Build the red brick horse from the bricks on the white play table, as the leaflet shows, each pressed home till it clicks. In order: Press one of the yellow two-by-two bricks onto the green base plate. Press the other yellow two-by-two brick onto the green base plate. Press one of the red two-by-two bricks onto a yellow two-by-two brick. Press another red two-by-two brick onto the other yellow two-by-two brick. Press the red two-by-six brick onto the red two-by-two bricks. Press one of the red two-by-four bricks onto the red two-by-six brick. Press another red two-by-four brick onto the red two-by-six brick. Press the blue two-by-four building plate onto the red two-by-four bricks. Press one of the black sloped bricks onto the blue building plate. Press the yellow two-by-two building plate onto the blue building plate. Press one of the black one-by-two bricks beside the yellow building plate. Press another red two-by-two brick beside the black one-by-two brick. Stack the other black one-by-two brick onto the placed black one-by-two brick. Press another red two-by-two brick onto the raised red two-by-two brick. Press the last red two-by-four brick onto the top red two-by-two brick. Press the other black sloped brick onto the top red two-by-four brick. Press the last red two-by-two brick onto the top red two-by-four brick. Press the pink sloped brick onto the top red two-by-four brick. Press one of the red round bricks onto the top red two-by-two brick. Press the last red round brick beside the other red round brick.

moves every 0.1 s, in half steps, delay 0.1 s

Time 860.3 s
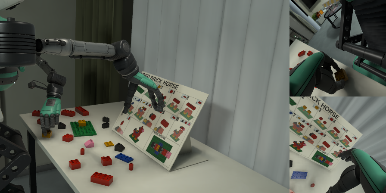C516 R500581495500600499588500548096t515488623i521606624m504606625r487607622l472604602e428524415 L406627549500600500498500600015t515475624i516434626m507456571r490460563l479461557e358563638

L540472516500454500500t501483496m500500497r500500497
L540480518500442500500m500500497r500499497l500500498
L536488515500438498500
L534492516500434498500m500500497r500499497l500500498
L533492514500434500500
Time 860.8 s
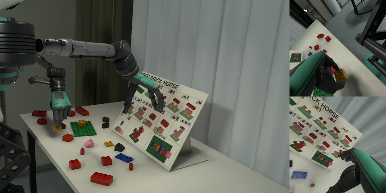C516 R500581495500600499588500548096t515488623i521606624m504606625r487607622l472604602e428524415 L416621554500600499448501585015t515475624i515434625m507456566r490459558l479460553e353561641

L534494516500434500500
L533496514502434498500m500499498r499499499l500499499
L536496515502434498500
L536494515502434498500e515530483
L534498516502434500500r500498499l500499499e524532479
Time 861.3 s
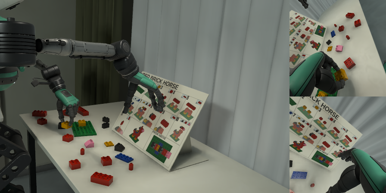C516 R500581495500600499588500548096t515488623i521606624m504606625r487607622l472604602e428524415 L425620558501600500411501546015t515475624i515434625m507455563r490459557l478459552e352567639

L533500514502434500500e529536474
L534500516502434500500e534538469
L534500518502436500500e538536466
L532506518502442500500e538532466
L530510518502452500500e532524469
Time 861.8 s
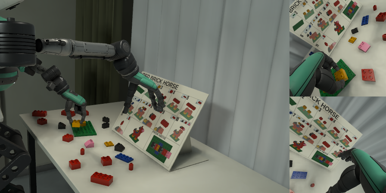C516 R500581495500600499588500548096t515488623i521606624m504606625r487607622l472604602e428524415 L434620563502600500401502487015t515475624i515434625m507455563r490457556l478458551e359576631

L526516519502468500500
L518518517502486500500
L508512511500496500500
hold
hold
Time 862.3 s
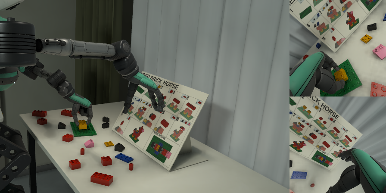C516 R500581495500600499588500548096t515488623i521606624m504606625r487607622l472604602e428524415 L439623567502600501405502468015t515475624i515434625m507455563r490457556l478458551e363579627

L500500498502500500500
hold
L500498500
hold
hold
hold
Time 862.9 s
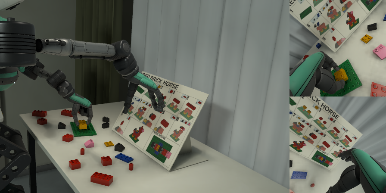C516 R500581495500600499588500548096t515488623i521606624m504606625r487607622l472604602e428524415 L439623566502600502405502468015t515475624i515434625m507455563r490457556l478458551e364579627

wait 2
L502508510496500501500
L506518517494498501500
L505518513
L502512508
L501508504
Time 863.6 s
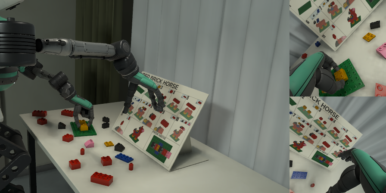C516 R500581495500600499588500548096t515488623i521606624m504606625r487607622l472604602e428524415 L440626569501600499406501467015t515475624i515434625m507455563r490457556l478458551e361579628

L500506502
hold
hold
L500508500t501480494i503519494
L500512500t502475492i504524492
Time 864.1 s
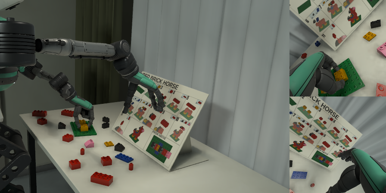C516 R500581495500600499588500548096t515488623i521606624m504606625r487607622l472604602e428524415 L440627569501600499406501467015t515475624i515434625m507455563r490457556l478458551e361580628

L498518500t502474492
L498524500i504524491
L498522502500500502500
hold
Li505525491
hold
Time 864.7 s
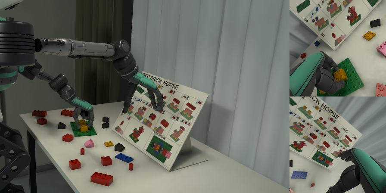C516 R500581495500600499588500548096t515488623i521606624m504606625r487607622l472604602e428524415 L440628569502600499406501467015t514475624i515435625m507455563r490457556l478458551e361580628

L498516500t502481495i503519494
L498508498t499494499i498508498
L498500498t498501500i497500500
L498500500t499502500i499499500
L498500500t500502500i500499500
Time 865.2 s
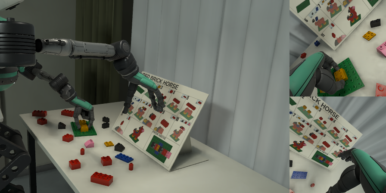C516 R500582495500600499588500548096t515488623i521606624m504606625r487607622l472604602e428524415 L440628569501600499406501467017t515477624i515433626m507455563r490457556l478458551e361580628

Lt500502500i500498500
L500498500t500505500i500493500m500500502r500501501l500501501
L500492500t500506500i499490500m500501506r500501502
L502484502t501504500i500493500r500502506l501502505
L506476509m499500506r500501504l501501504
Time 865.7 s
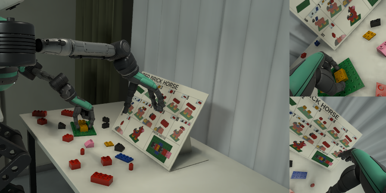C516 R500581495500600499588500548096t515488623i521606624m504606625r487607622l472604602e428524415 L440627569501600499406501467025t514481624i515427626m507456565r490458557l478459551e361580628

L512472520m499500506r500503505l501502504e503478514
L528472549500502500500r500502504l501502503e497468523
L544476577500504500500l501501503e489464529
L554482595500508502500
L562486604500512500500t500499500i500501500m500500501r500499501
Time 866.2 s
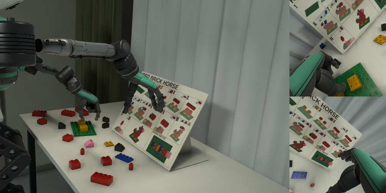C516 R500581495500600499588500548096t515488623i521606624m504606625r487607622l472604602e428524415 L447620582501600500405500469028t515483624i515423626m506456573r490461564l479462558e360572634

L564490605500512500500r500499501l500499501
L562494606500512500500r500499501
L560496606500512500500r500499501
L563498608500512498500r500500501l500500501e515476505
L563500608500512498500
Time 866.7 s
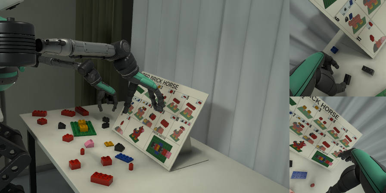C516 R500581495500600499588500548096t515488623i521606624m504606625r487607622l472604602e428524415 L462618607499600500402499479027t515482624i515424626m506457574r490460565l479461559e360567636

L563502608502512500500
L562504604502512500500
L561506602500512500500
L555512591500508498500
L544518575502506498500
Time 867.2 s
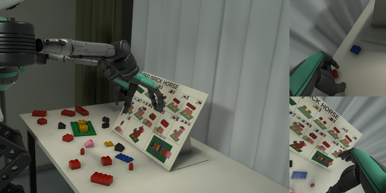C516 R500581495500600499588500548096t515488623i521606624m504606625r487607622l472604602e428524415 L479619636499600499400499490027t515482624i515424626m506457574r490460566l479461560e372563633

L528520547
L515522524
L506514507
hold
L500502500
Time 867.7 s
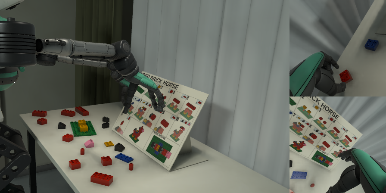C516 R500581495500600499588500548096t515488623i521606624m504606625r487607622l472604602e428524415 L486623648500600499400500493027t515482624i515424626m506457574r490460566l479461560e382562625

hold
hold
hold
hold
L497514495500498500500
L494528489t500497500i500504500
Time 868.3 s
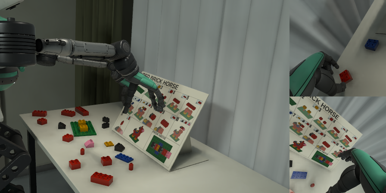C516 R500581495500600499588500548096t515488623i521606624m504606625r487607622l472604602e428524415 L486624648500600500400500493027t515482624i515424626m506457574r490460566l479461560e382563625

L494532491t500495500i500506500
L497528496
L500518500t500496500i500506500
L500508500t500496500i500506500
Li500506500
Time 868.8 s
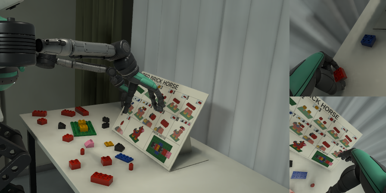C516 R500581495500600499588500548096t515488623i521606624m504606625r487607622l472604602e428524415 L485630647500600500400500492019t516478624i515430626m506457574r490460566l479461560e382565624

L500500498t500499500
Lt500495499i500507498m500500499r500500499l500500499
Lt500488497i501512496m500500497r500500497l500500497
Lt501483496i502516495l501500497
Lm500500497r500500497
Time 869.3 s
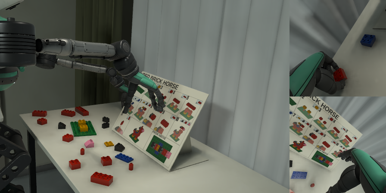C516 R500581495500600499588500548096t515488623i521606624m504606625r487607622l472604602e428524415 L486631646500600500400500492016t515476624i515434625m506456572r490460564l479461558e382565623

L498492498t501483496m500500497r500500497l501499497
L492482491m500500497
L481472475500498500500m500500497r500500497e462492536
L461468451m500500497r500500497l500500498
L443470430500494500500
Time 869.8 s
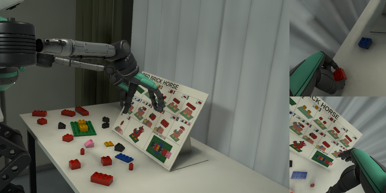C516 R500581495500600499588501548096t515488623i521606624m504606625r487607622l472604602e428524415 L481625641500600500400500491015t515475624i515434625m506456568r490460560l479460554e374564630

L432474418498492500500m500500497r500499497l500500498
L429478412498490500500
L428482408498488502500m500500497l500499499
L428484408498488500500
L428486408500488500500m500499498r499499499l500499499e460502512
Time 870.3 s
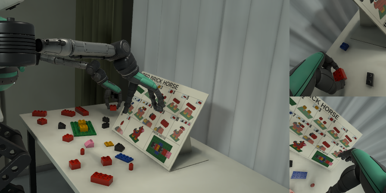C516 R500581495500600499588500548096t515488623i521606624m504606625r487607622l472604602e428524415 L463620618501600500402501482015t515475624i515434625m506456564r491459557l479459552e357565638

L426488409500488500500e469502506
L426488409498488502500e478508500
L429488410498488502500r500498499l500499499e485512497
L429492410500488502500e493518493
L435496419500490500500e498520492
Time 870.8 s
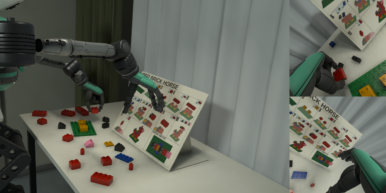C516 R500581495500600499588500548096t515488623i521606624m504606625r487607622l472604602e428524415 L445617596501600500404501472016t515475624i515434625m506455563r490458556l478458551e351567639

L443502430e500520492
L459508449500498502500
L476514472
L490514490
hold
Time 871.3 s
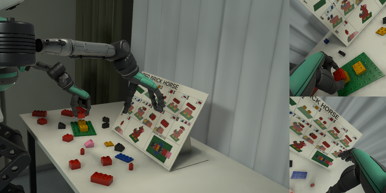C516 R500581495500600499588500548096t515488623i521606624m504606625r487607622l472604602e428524415 L434619582501600500405501468016t515475624i515434625m506455563r490457556l478458550e350571637

L500502500498500500500
L500500500
hold
L501504504
L504514509500500502500
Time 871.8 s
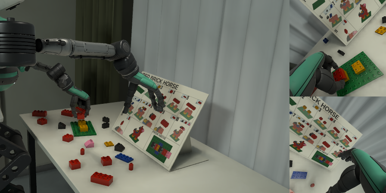C516 R500581495500600499588500548096t515488623i521606624m504606625r487607622l472604602e428524415 L434620582501600499405501468016t515475624i515434625m506455563r490457556l478458550e350572637

L506518511
L504514507
L503508505
L501506504
L500504502
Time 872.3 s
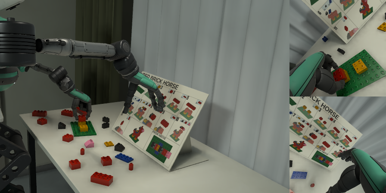C516 R500581495500600499588500548096t515488623i521606624m504606625r487607622l472604602e428524415 L435623584500600500405500468016t515475624i515434625m506455563r490457556l478458550e349572636

hold
hold
L500506500t502477493i503522493
L500510500t503475492i504523492
L498518500i504523492
L498524500
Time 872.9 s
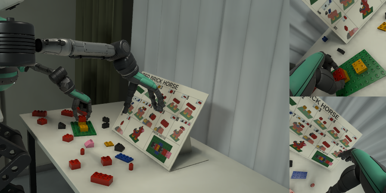C516 R500581495500600499588500548096t515488623i521606624m504606625r487607622l472604602e428524415 L435625584500600500405500468015t515475624i515434625m506455563r490457556l478458550e349573636

L498522500
L498518500t502476493i504524491
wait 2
L498508500t501487497i502512497
L498500500t500499500i500500501
Lt500501500i500499500
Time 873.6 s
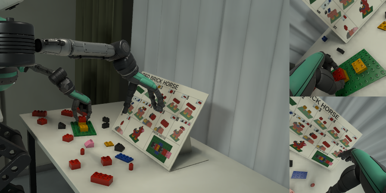C516 R500581495500600499588500548096t515488623i521606624m504606625r487607622l472604602e428524415 L435625584500600500405500468015t515475624i515434625m506455563r490457556l478458550e349573636

Lt500502500i500499500
L500500500t500502500i500499500
L500498500t500502500i500498500
L500492500t500506500i500492500m500501504r500502504l500501503
L500484498m500501506
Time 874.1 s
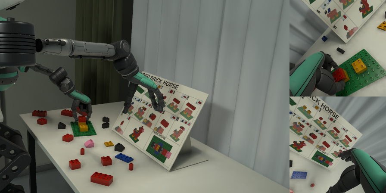C516 R500581495500600499588500548096t515488623i521606624m504606625r487607622l472604602e428524415 L435625584500600500405500468020t515478624i515431626m506455563r490457556l478458551e349573636

L500476490t500503500m500499507r500502507l501502506
L503472473m500500506l500501503
L508474439500510500500m500500506r500500503l501502504e546506485
L514478407500524500500r500500502l501501503e564512473
L514484387500540500500r500500502e569514466
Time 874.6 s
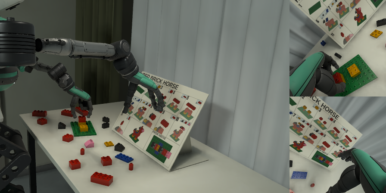C516 R500581495500600499588500548096t515488623i521606624m504606625r487607622l472604602e428524415 L436618575500600500404500473027t514482624i515424626m506456573r490459563l478461557e354573635

L514490377500554500500m500500501r500500502e566512462
L515494374500562500500r500500502l500500501e567508460
L515496374500564500500e569504456
L515500374498564500500e568500452
L515500374498564498500e567496446
